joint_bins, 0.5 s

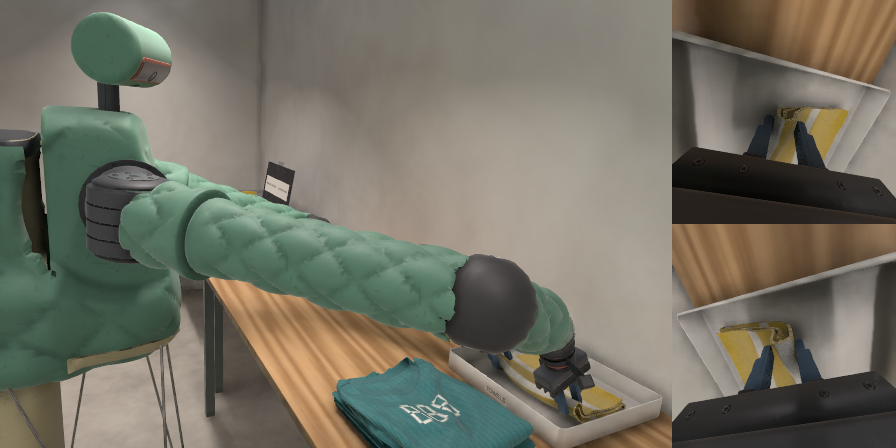R joints 87 52 -111 86 69 -46 -44, 935 -430 40, 45 0 -89, -89 1 -45, 30. L joints 71 1 -86 65 45 -74 -22, 937 -223 38, 45 0 -89, 89 0 45, 31. Torso joints 691. Base. Camera 29 -1081 644, 43 87 -23, 90 -43 5

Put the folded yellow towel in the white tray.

129 135 125 140 121 127 136 69 126 132 127 142 125 122 136 71 130 128 128 128
